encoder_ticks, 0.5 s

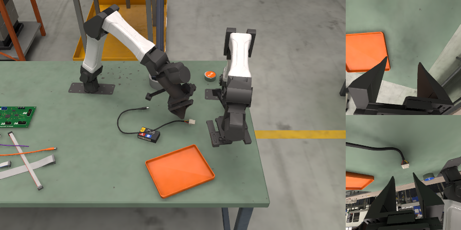R joints 63 20 98 29 77 -16, 242 113 60, 3 57 -82, -99 11 4, 45. L joints 3 27 73 85 86 16, 388 258 118, -8 -6 -99, -22 97 -4, 75. Camera 1179 157 988, -70 -6 -71, -8 100 -1
2762,2280,3169,2374,2919,1863,45,2085,2357,2876,3011,3028,2228,75

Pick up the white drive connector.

2768,2292,3174,2352,2918,1859,45,2085,2357,2876,3012,3027,2233,75
